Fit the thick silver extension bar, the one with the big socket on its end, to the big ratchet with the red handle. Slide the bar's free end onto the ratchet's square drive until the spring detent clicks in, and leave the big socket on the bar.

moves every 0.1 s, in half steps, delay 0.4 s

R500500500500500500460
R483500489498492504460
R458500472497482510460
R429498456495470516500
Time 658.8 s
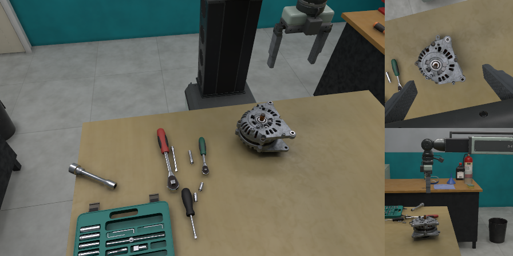C550 R577613405500600500598500518110e575546431

R407496443495460524460
R394492438496456528483
R390488438498454530500
R387484442502452530500
R387480446506454532500
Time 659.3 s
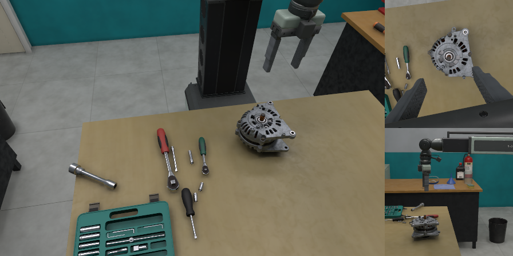C550 R566612398492600497594509534070e572546427

R387476448508454534500
R385474450510454533500
R383470452514454533500
R383468454518456535500
R383466458520456537500
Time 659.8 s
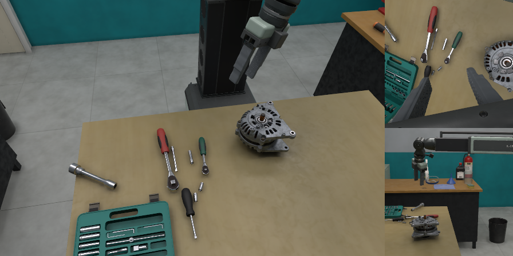C550 R537609382468594490566529569060e560546416

R386462462522458535500
R384458464526458537500
R384456466528460536500
R384456466532460538500
R384452470536460538500
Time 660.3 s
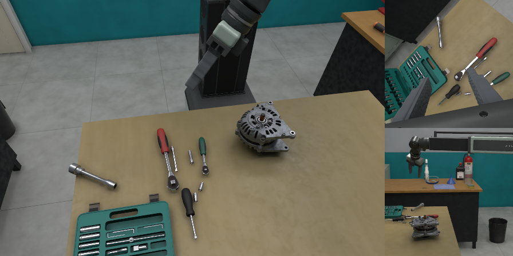C550 R506602370446583486521529593060e546546405

R402456475532468532500
R429464484525478525500
R459476490515486515500
R484488497
R496494500
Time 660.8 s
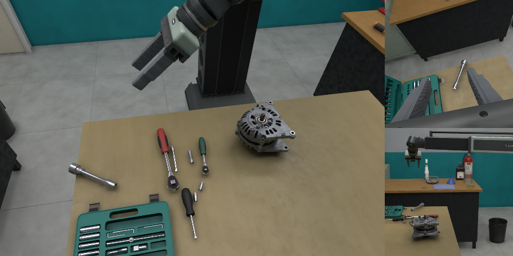C550 R475591361427567485480500598060e531546397

hold
R500498500500500500500
R500500500
R500506500e500506500
R500516500e500516500
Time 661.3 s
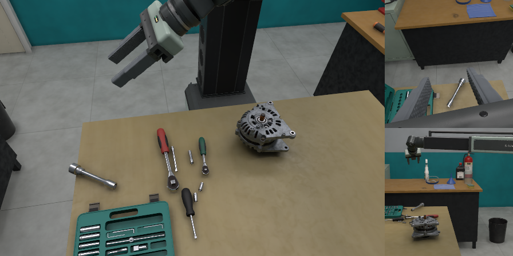C550 R468587359423561485473489596060e525546394

R500526500e500526500
R500534500e500534500
R500540500e500540500
R500548500e498542500
R500554500e496544498
R500558500e494544498
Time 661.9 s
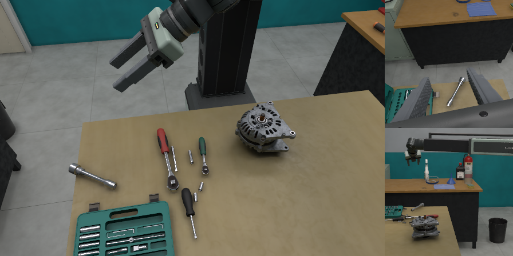C550 R468592359423562485473489596060e525551394

R500552500e498544498
R500548500e500544500
R500552500e500544500
R500552500e498544500
R500550500e500544500
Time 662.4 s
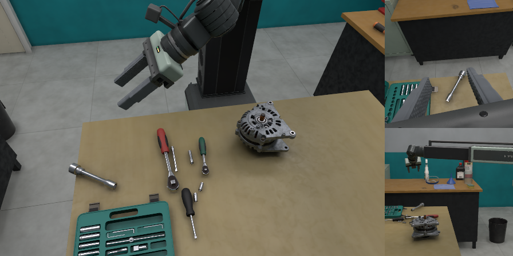C550 R468604359424563485473489596060e524561394

R500548500e500544500
R500550500e500544500
R500550500e500544500
R500550502e500544500
R500550500e500544500
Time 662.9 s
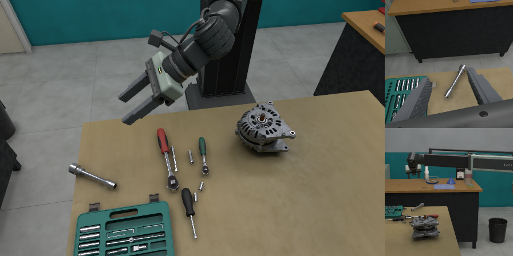C550 R468617359424563485473489596060e524573394

R500550500e500544498
R500550500e500544498
R500550500e500544500
R500548500e500544500
R500550500e500544500
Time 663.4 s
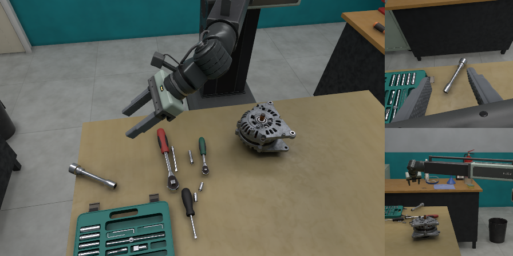C550 R467629359424563485473489596060e524586394

R502552500e498544500
R500552500e498544500
R500548500e500544500
R500550500e500544500
R500548500e500544500
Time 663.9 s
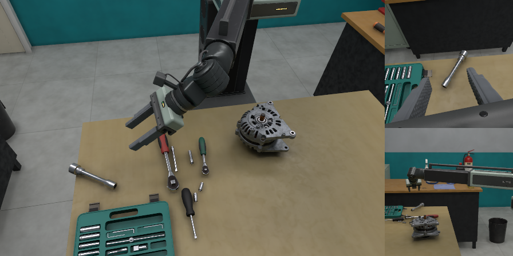C550 R468642359424563485473489596060e524598394

R500548500e500544500
R500546500e500544500
R500542500e504544500
R500532500e504538502
R500522500e502526500
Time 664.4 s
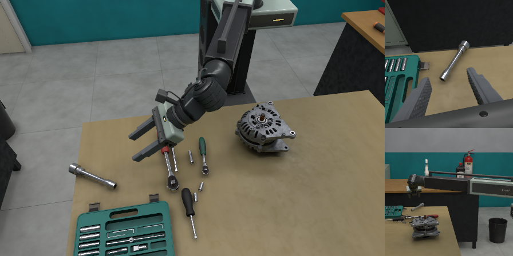C550 R467654359424563485473489596060e524611394

R500512502e500514500
hold
hold
R498502498500500498476
R492512494492498492500
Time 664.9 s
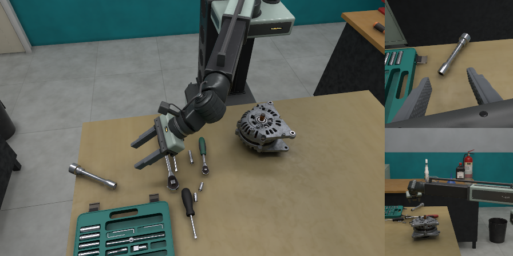C550 R468663359423562485473489596060e525622394

R481522491481496483500
R471528488471498476500
R467530484464498468500
R463526484462500466500
R459516488462504466500
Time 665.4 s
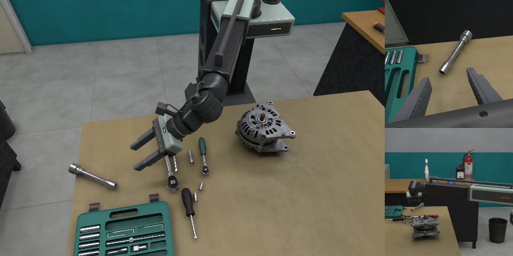C550 R466665359427565480471497596060e521622397

R455510490462508466500
R452506493464510466500
R444506495468514464500
R440506497472518464500
R438512501478520461500
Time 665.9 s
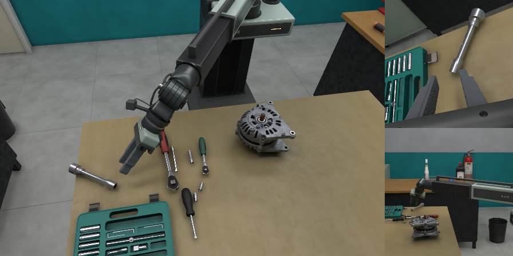C550 R456671355445573460477533592036e505622405

R440520503486520457500
R444530507495518454500
R456534508504514456500
R472530508510510465500
R486524507511506475500
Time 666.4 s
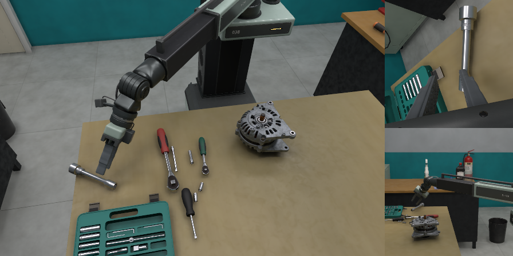C550 R441673354464577448508558581036e481622411

R496512504507502488500
hold
hold
R500500500
R500502500
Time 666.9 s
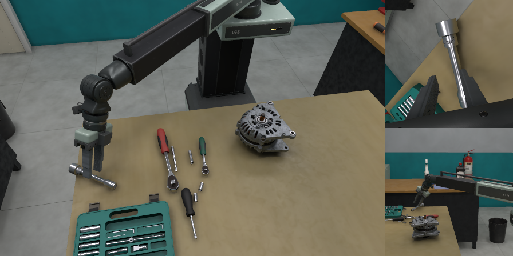C550 R432681356485588455534547581036e457622407

R500510500e500510500
R500522500e500522500
R500530500e500532500
R500528500e500528500
R500514500
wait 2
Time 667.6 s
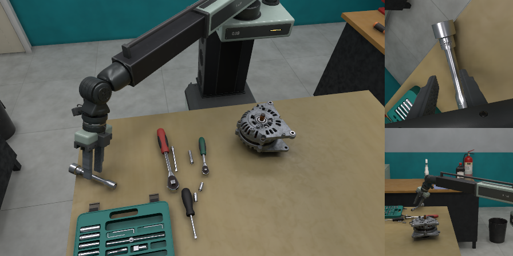C550 R432683356485588455534547581036e457624407

R500500502500500500486
R498502506
R498504506502498498500
R500504502504498498500
R500504498506500498500
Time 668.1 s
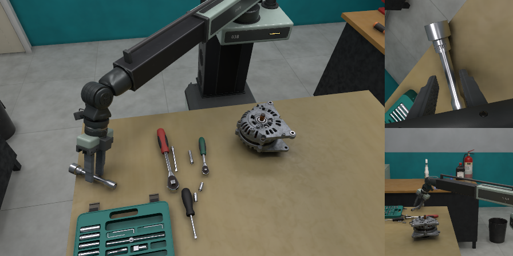C550 R432687356485588455534547581036e457628407

R500504498506500498500
R498504498504500498500
R500504500504500498500
R500504500504500498500
R500504498504500500500
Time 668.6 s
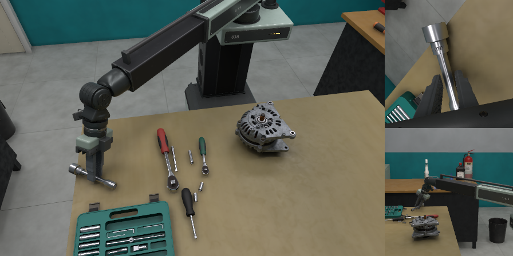C550 R432688357487590458534544583022e456628407

R498504498504500500500
R500500500500500500500
hold
hold
hold
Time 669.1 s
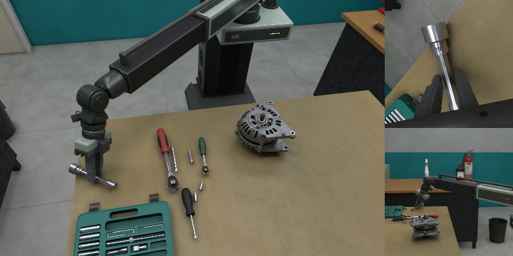C550 R432689357488591462535540585022e454628403

hold
hold
R500502498502500498500
R498504498504500498478
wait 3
R498502496
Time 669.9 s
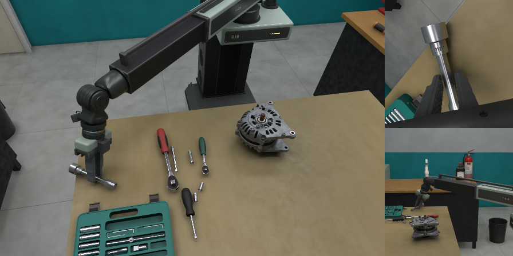C550 R432689357488591461535541585022e454628404

hold
hold
hold
R498498496
R498484496e500482498
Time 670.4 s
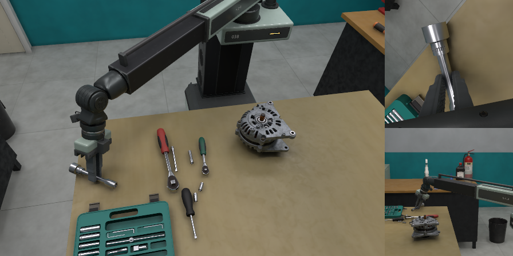C550 R432689357488592462534540585014e454628403

R500466498e500466500
R500454502e502458502
R500460502e502464504
R500476500e502478502
Re502494502
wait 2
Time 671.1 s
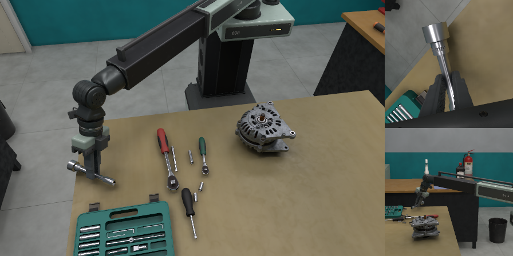C550 R432683356489592462535539585014e454622403

R500498502
hold
R502494500499500510500
R504486498495502522500
R506472496490502535500
R504458492486500545500
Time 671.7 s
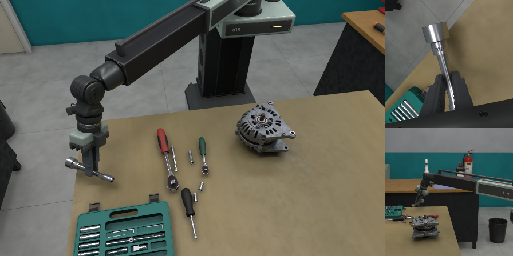C550 R432680356489592462535539585014e454619403

R503442488483496549500
R503430484481494551500
R503420480479492549500
R507412476479488549500
R513404473477484549500
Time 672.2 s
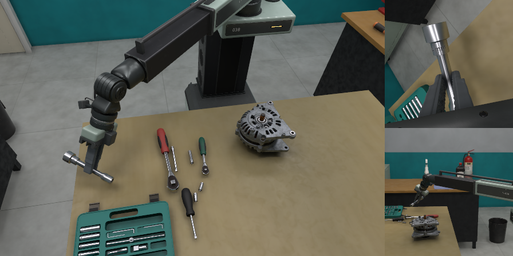C550 R433674355464582455522554581014e467619406

R518402471477482547500
R526398470477480545500
R532398470477478545500
R540400470478474543500
R548402467478472543500
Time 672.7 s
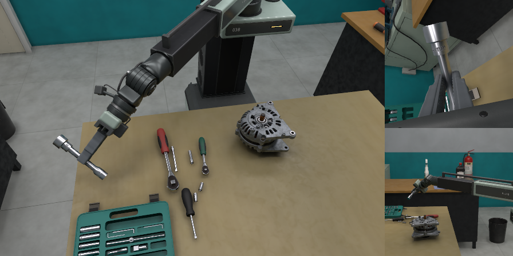C550 R435652349440549437485571569014e485619413

R547418473482474537500
R539440482488478529500
R529454488489482523500
R529462488491484519500
R539458486491480523500
